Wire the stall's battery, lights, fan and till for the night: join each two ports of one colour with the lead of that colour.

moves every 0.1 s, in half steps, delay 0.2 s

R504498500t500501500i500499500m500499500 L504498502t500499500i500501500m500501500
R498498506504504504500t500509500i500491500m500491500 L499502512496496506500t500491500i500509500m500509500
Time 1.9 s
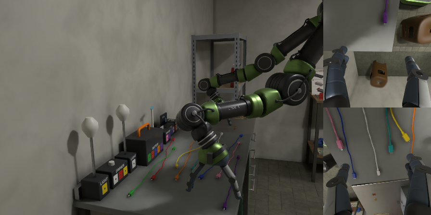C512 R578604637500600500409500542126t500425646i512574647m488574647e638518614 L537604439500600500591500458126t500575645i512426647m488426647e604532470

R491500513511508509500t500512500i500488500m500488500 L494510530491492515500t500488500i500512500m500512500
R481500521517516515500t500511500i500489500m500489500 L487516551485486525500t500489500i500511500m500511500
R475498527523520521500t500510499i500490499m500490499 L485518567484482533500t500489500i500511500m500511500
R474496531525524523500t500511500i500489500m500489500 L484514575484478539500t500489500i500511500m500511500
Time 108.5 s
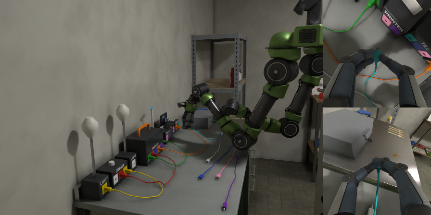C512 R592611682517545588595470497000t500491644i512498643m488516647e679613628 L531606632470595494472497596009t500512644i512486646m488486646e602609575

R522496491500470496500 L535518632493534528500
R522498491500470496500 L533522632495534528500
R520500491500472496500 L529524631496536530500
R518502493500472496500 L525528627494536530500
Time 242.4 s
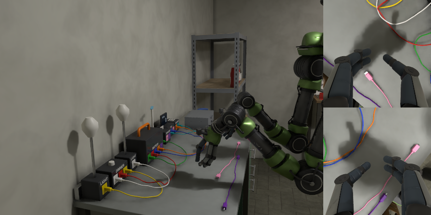C512 R578611591487590542594497535029t500476646i512522647m488522647e666617579 L539610511459591491462492592027t500522646i512479646m488478647e632616480

R588516570470542500500 L557516511511460473500
R579518564470542500500 L551516509511458473500
R571518556470540500500 L544518508511460473500
R559518547474538499500 L536518506511464475500
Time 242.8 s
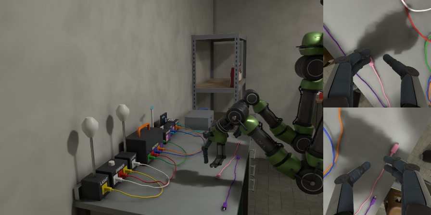C512 R593613604496596528599500514029t500476646i512522647m488522647e675618581 L549613513475596489442494581027t500522646i512479646m488478647e634616481

R546516536478532499500 L528516505509470480500
R529510523484522499500 L518510503505478486500
hold
L506502500
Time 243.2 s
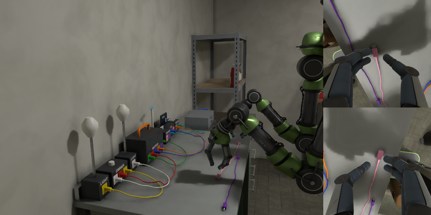C512 R603616611500599513600501493029t500476646i512522647m488522647e680618580 L555616514490599491426499568027t500522646i512479646m488478647e634616481

hold
R502500500
hold
hold
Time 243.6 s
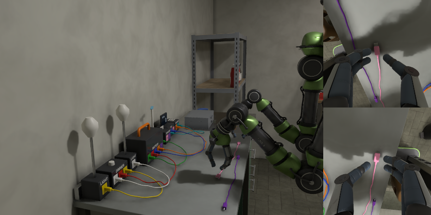C512 R604617613501600509599500488029t500476646i512522647m488522647e681618580 L556617514494600492423500563027t500522646i512479646m488478647e634616481

hold
R502500498
L500500498
hold
hold
L502498498
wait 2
R500522500502492500500 L504520498502502500500
R500542500502486500500 L504540498502504500500
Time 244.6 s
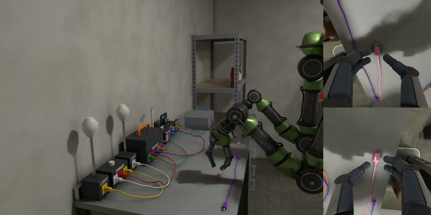C512 R604617613501600509599500488029t500476646i512522647m488522647e681618580 L556617514494599492423500563027t500522646i512479646m488478647e634616481

R500552500502486500500 L504552498
R502546500500490502500 L504548500
R500534500 L500534502
R494522500 L498522504
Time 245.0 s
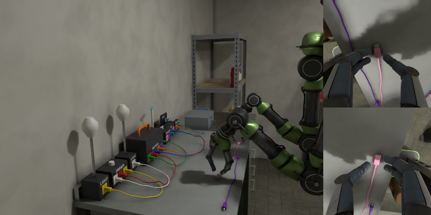C512 R604623613501599510600500494029t500476646i512522647m488522647e684618579 L556622514494600493424500565027t500522646i512479646m488478647e637617480

R486512501 L492512506
R480504501 L489504511
R476500501 L487500513
R476500499 L487500513
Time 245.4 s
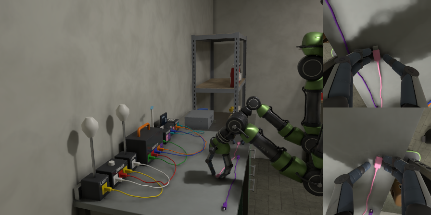C512 R603626613500600510600500495030t500476646i512522647m488523647e687618577 L556626515494600493424500565027t500522646i512479646m488478647e640617479

R484498501m500499500 L492498506
R494496500m500499499 L498494502
hold
hold
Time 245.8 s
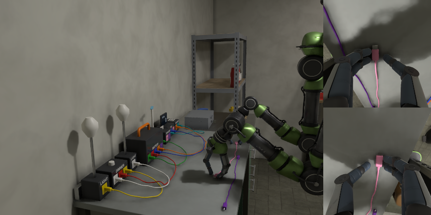C512 R599626613500600510600500495030t500476646i512522647m488523647e684618579 L554626516494600493424500565027t500522646i512479646m488478647e638617480

hold
hold
hold
R502500500500508500500t500503499i500497499m500499500 L502500498500494502500t500497499i500501500m500502499
R504500502500518500500t500512496i500491497m500493498 L504500496500488502500t500492497i500505498m500506498
